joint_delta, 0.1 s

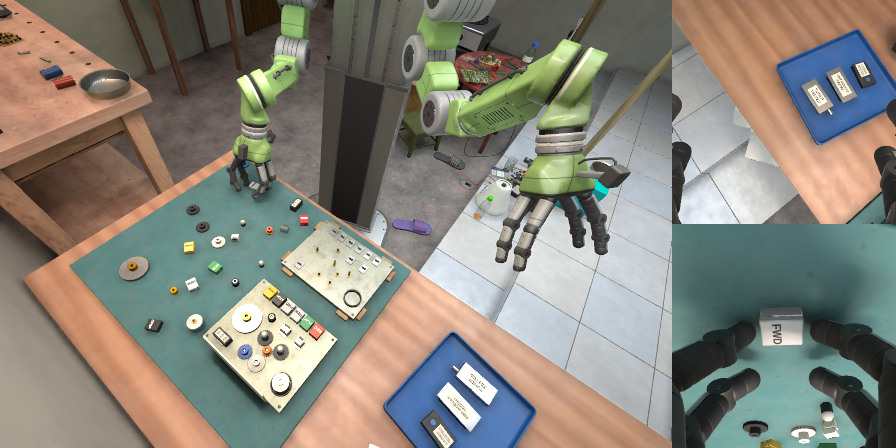R joints -10 -53 64 97 30 -108 -42, 393 -161 871, 33 -2 -95, 7 100 0, 34, tips 18 -25 146, 18 25 146, -18 25 146, -18 -25 146. L joints 31 -16 80 76 41 -124 135, 507 469 1121, 53 36 -77, 56 -83 0, 126, tips 18 74 147, 18 -74 147, -18 -74 147, -18 74 147. Torso joints 724. Base. Camera 886 219 1518, -58 -16 -80, -35 93 8

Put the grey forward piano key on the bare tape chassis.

R500502492497494510495495t500505500i500496501m500495500r500505500 L499502500498500499501500 B500500500
